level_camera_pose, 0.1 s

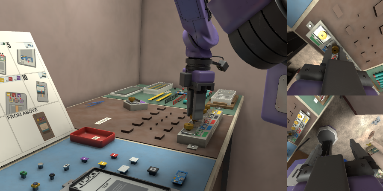R 480 -56 853, 0 100 0, 86 0 50, 94. L 149 194 685, 0 100 0, -29 0 96, 23. Base. Camera 252, 1 21 98, 100 -3 0
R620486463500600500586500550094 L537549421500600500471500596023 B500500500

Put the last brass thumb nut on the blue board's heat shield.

L537550422500600500471500596012
